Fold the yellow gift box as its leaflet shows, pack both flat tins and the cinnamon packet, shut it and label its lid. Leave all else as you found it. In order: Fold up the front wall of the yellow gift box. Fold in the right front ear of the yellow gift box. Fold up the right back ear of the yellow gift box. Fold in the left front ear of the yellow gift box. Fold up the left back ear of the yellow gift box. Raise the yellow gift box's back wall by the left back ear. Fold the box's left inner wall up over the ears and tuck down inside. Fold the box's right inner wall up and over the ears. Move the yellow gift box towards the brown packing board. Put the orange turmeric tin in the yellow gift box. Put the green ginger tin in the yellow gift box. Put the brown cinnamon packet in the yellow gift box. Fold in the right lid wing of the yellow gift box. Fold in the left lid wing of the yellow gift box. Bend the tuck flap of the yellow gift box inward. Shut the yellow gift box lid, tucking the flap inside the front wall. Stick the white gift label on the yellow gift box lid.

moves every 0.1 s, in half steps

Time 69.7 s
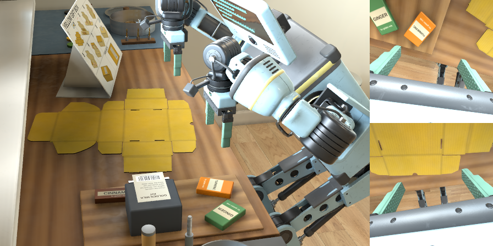C529 R494664639500600499473501596110e503638710 L525670542501600500472500596110e585650508

hold
R500494500e495504496 L500494500
R503482500e489510491 L502482501e503482502
R503468500e488504486 L502468501e505468504
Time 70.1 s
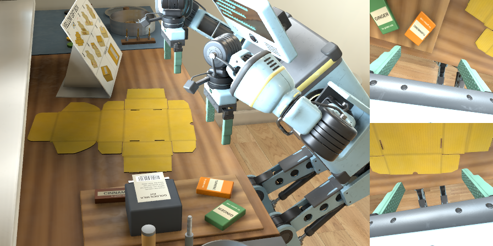C529 R494662639500600499473501596110e502639709 L525668542501600500472500596110e585648509

R503456500499500502500e493490487 L503458500499500502500e505460504
R502448501e503470490 L503448500e503452505
R502448501e509458495 L502446501e502452507
R500456500e511458496 L499454502e502458507
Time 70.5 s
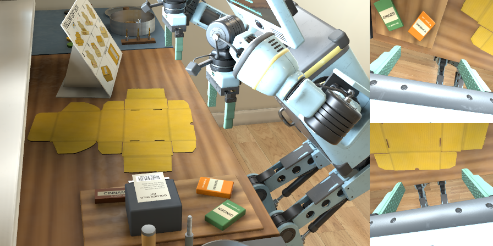C529 R495650640499600499473501596110e502633707 L526655542500600500472500596110e586638510

R498464499e508464496 L498466499e502464504
R498466499e507464498 L498466499e503464502
R500460500e508458499 L500460500e502460504
R500460500e508458499 L500460500e503458505
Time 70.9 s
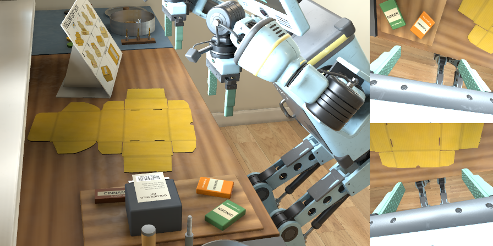C529 R494641640499600499473501596110e504625707 L526647542500600500472500596110e586630511

R498462499e507460498 L498462499e503460505
R498464499e507462498 L498464499e502462504
R497466500e506462499 L497466500e502462504
R497474500e504466501 L499472502501500498500e503464502
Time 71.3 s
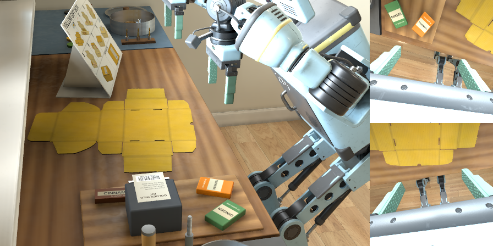C529 R494633639499600499473501596110e505616707 L525639542500600500472500596110e587621512

R497486500501500498500e502478501 L500486500e503476500
L498498499
hold
hold
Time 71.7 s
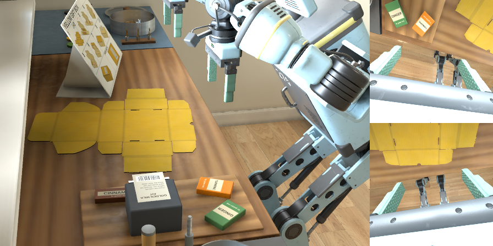C529 R494633639500600500473501596110e505613707 L525639542501600500472500596110e587618512

hold
hold
R508518499500516500491e506490512 L487510513499502502500
R517540498500534500472e506492522 L471526528
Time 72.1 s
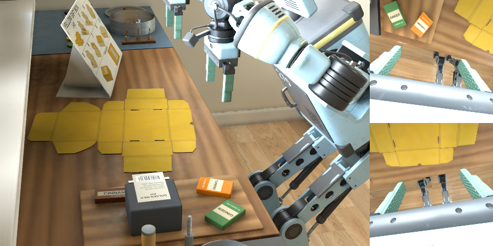C529 R495636639500600500481500598097e506613708 L523640544500600500473500596110e586618512

R526564500500556500500e499506527 L454542545500504503500
R534584499500574500472e493518525 L440554557499508504500
R538594497498582499500e493522522 L435560563499508504500
R538592494500584497474e493520515 L434560565499506504500
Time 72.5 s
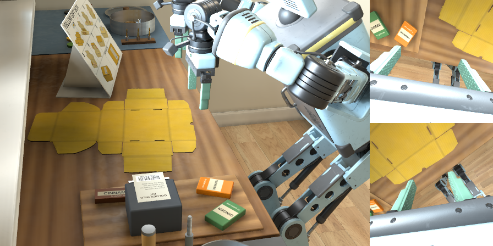C529 R502654639500600499535500594055e505615713 L511652556498600499477500597110e576620517

R539592492501586498500e494516508 L434560565499508504500
R539592492500584500475e493516502 L434560565499508504500
R537594491500584500500e492518497 L434562565501508506500
R535592492501584498479e491520488 L435560563499508507500
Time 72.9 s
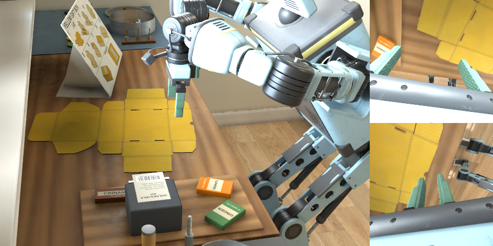C529 R511674637501600500584499554016e503619713 L496665571495600499483500599110e562623525

R535592492501582498500e491520485 L435562563498508506500
R530588491500574500491e491522483 L435560563498506506500
R521584493500552500500e491524483 L434560565499506504500
R511576496500530500500 L433560562499508504500
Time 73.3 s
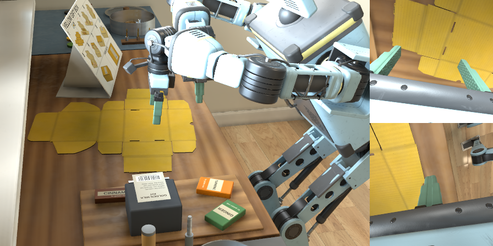C529 R516694635501600500599499511000e501624709 L482679585492600498488501599110e550629538

R503566500500514500500 L433560562498508506500
R500558500 L437560560498506506500
R497546500 L450562550499506504500
R497534500 L467566532e479532540
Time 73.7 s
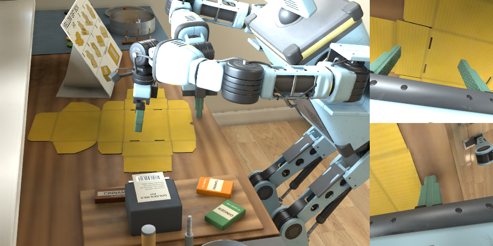C529 R516706635502600500600498507000e500631707 L470693597489599498493502600110e540637553

R498524499 L483564512e487530520
R498516499 L495560503e498528503
L498550499
L498540499
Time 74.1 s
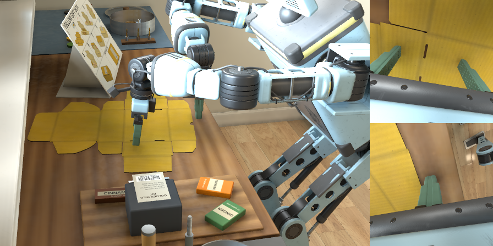C529 R516706635501600500600499507000e499631707 L469704598488599498493502600110e538643555

L498528499
L497516498
L497514498
hold
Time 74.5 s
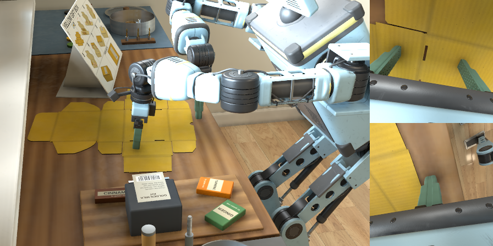C529 R516706635501600500600499507000e499631707 L469706598488599499493500600110e538645555

L497512498497500500500
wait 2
R496512499 L497518498
R491508498 L497524498
R484506498 L497530498
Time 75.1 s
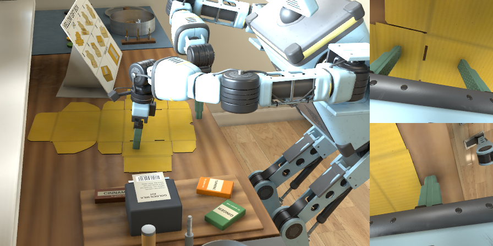C529 R516706635501600500600499507000e499632707 L469706598487599499494500600110e538645554

R478504496 L497534498
R477502497 L497536498
R481502498499500502500
R488498499498500509500
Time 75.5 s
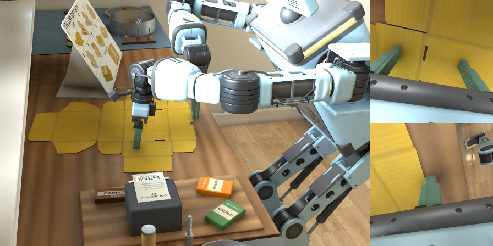C529 R513706634501600500600499507000e499632707 L469707598488599499494500600110e538645554

R493494499499500517500
R493486499498500529500
R491478498496500538500
R488470499495500539500
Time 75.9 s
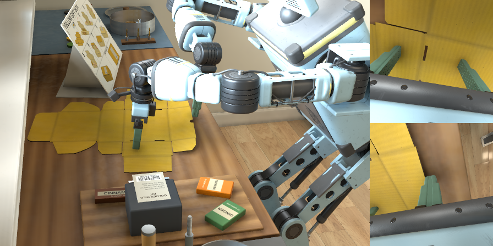C529 R512703634481598498598519507000e501626705 L469707598488599499493500600110e538645555

R483468499493500538500e515454484
R478466498491500531500
R471464498488498521500
R457464497483496512500
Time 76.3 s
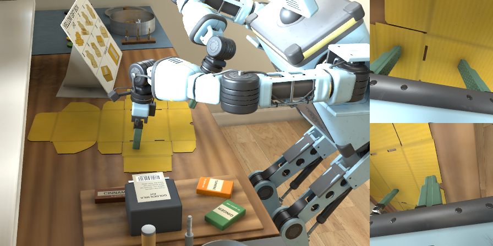C529 R508695634458590491590542505000e503619705 L469707598488599499493500600110e538645555

R445468495480496502500
R435478495481496498500
R431492494485496496500e501516547
R429506493490498497500e498518534
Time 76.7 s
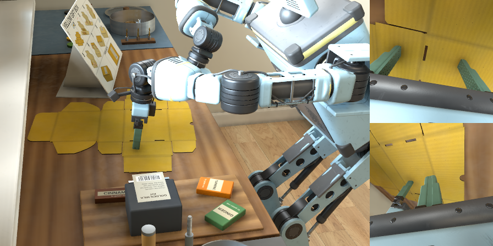C529 R496690633458588478590543502000e503621717 L469707598488599499493500600110e538645554

R431512494491498498510e497520526
R435516495493498499500
R441516497494498501529
R446516498496500499500
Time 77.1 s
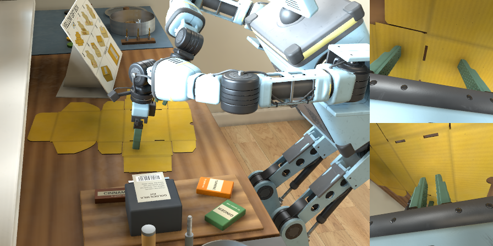C529 R483692632459587473590543501024e503625721 L469707598488599499493500600110e538645554

R451516497496500499516
R462512496
R474510497
R486506499
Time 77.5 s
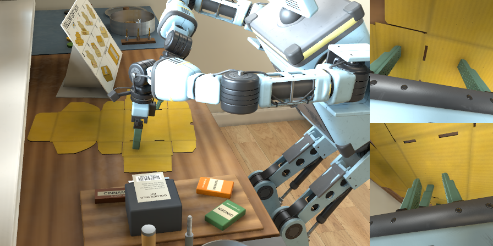C529 R475694632459586471590543500040e502628722 L469707598488599499493500600110e538645554

R490502500500500500505
hold
R496500499
R506490499501500498500
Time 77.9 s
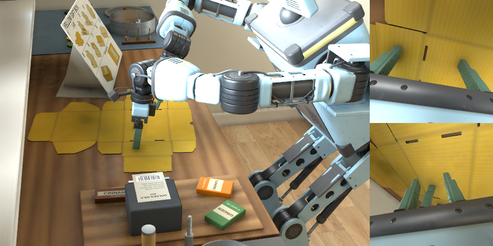C529 R474694632459586471590543500045e502628722 L469707598488599499493500600110e538645554

R517480501502500497495
R532478502505500491500e507474498
R542484502505498481487
R552498502502494466500
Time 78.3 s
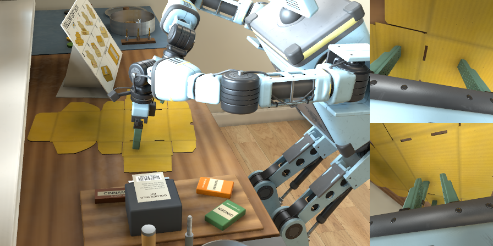C529 R482689633465590473593537502027e503624722 L469707598488599499493500600110e538645555

R552512502499494453493
R543512501497494455500
R530506501498496468500
R514504501501498483500
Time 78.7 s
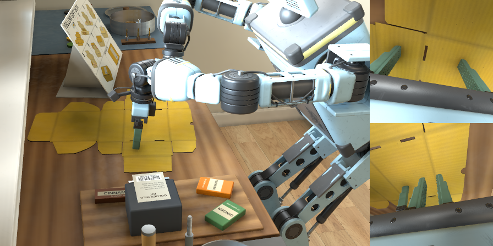C529 R492691633494595470600508505020e502629725 L469707598488599499493500600110e538645554

hold
R497504498
hold
R498504499500500500496
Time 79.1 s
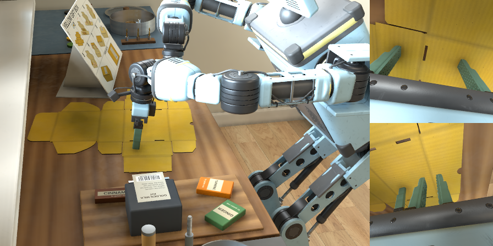C529 R493691633497596471600505506020e502629724 L469707598488599499493500600110e538645554

R512508501506500499500
R530512503514500495493
R555516505522498494500e499474459
R571522507529498495492
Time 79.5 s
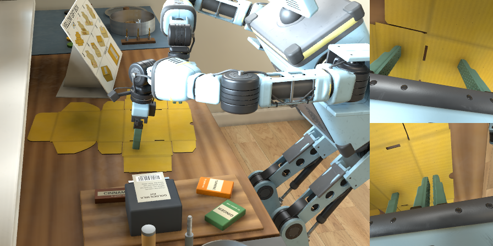C529 R500693634499598480600503507008e502626720 L469707598488599499493500600110e538645554

R572526506531500496500
R565532505527500495500
R540542504517500495500
R516550502508500496500
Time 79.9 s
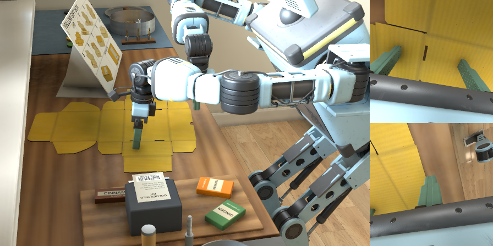C529 R514700635501600499600499507000e501625708 L469707598488599499493500600110e538645555

R500546500
R493536499
R484522498
R478508498
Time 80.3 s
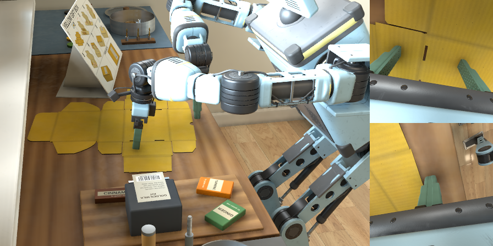C529 R515706635502600500600498507000e500629707 L469707598488599499493500600110e538645554

R474508497
R477508497
R480510497500500503500
R484508498499500507500
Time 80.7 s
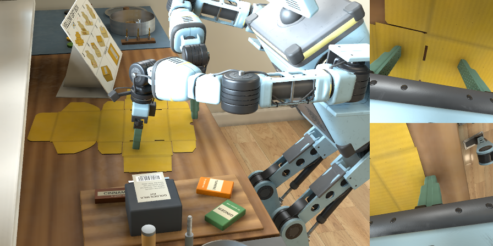C529 R513706635503600500600497508000e500629707 L469707598487599499493500600110e538645554

R484506498497502513500e504486495
R484502498498502519500e506474492
R483494499498500529500
R483488499497500533500
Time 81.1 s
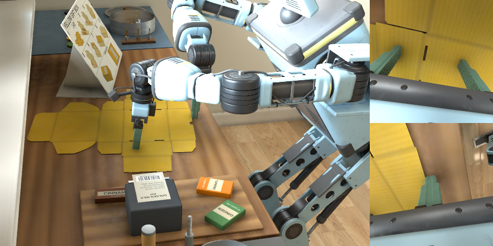C529 R512706635489599499599511507000e501624705 L468706598487599499493500600110e538645555

R487486497497500530500
R487488497497500523500
R488492496497500513500
hold
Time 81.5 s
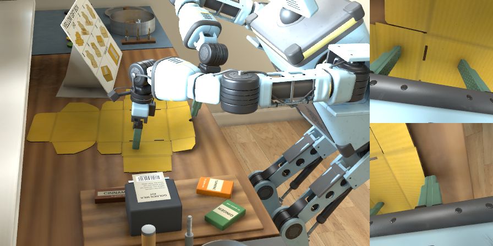C529 R512703635474597498596526507000e503620703 L468707598487599499493500600110e538645555

R490500497
hold
R490498497499500504500
R486494499499500512500
R483486499496498518500 L501538498
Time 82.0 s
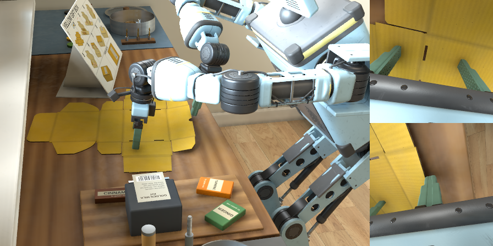C529 R511703635471596497595529507000e503620702 L468707598487599499493500600110e538645555

R476474499493498522500 L501540498
R467466497490498523500 L501542498
R457460494485498516500
R445460492479496507500e508486557
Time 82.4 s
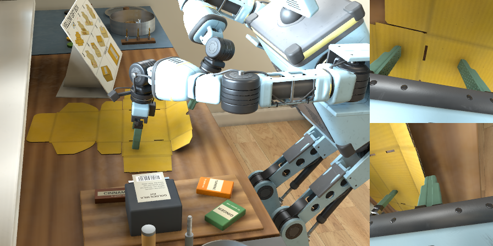C529 R508696635459591490591542506000e504615706 L468706598486599499492500600110e538645555

R428468492479496501500
R419480493480496500500
R419496493484498500500
R419508493490498500510
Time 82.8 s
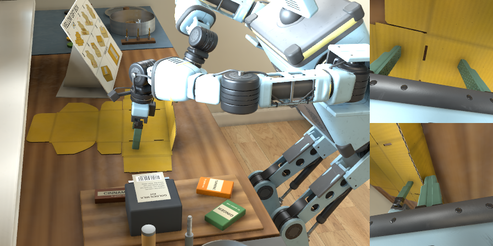C529 R496691634460588477591542504000e505618718 L468707598487599499492500600110e538645554

R424516494493498499500e495522516
R428516494493500499523e496518512
R435512495494500501500e495518509
R441514497497500500517e495518503
